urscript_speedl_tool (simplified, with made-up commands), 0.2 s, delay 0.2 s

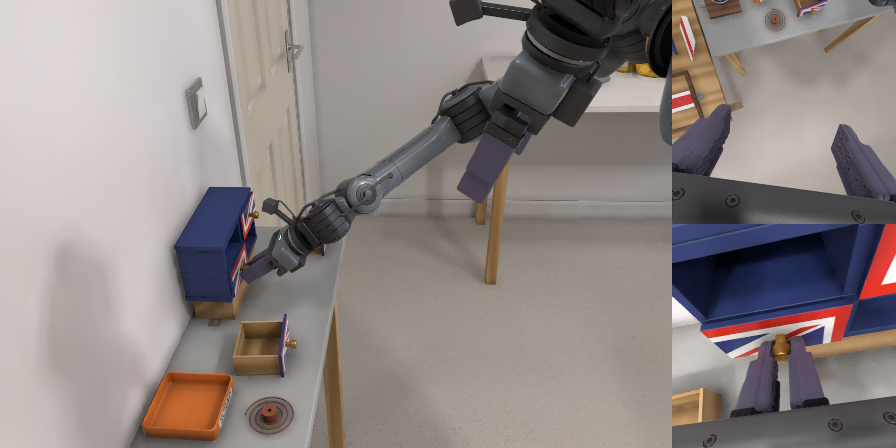R -210 727 1014, -80 59 9, 11 0 99, 15. L 145 274 554, -28 93 25, 54 -7 84, 94. Base. Camera 819, -3 52 85, 100 5 0

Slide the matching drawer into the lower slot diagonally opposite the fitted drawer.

right: speedl(in_tool([0.000, 0.000, 0.000, 0.00, 0.00, 0.00]), a=5)
right: rq_move(147)
left: speedl(in_tool([0.000, 0.000, 0.000, 0.00, 0.00, 0.00]), a=5)
left: rq_move(0)
set_base([0.000, 0.000, 0.00])
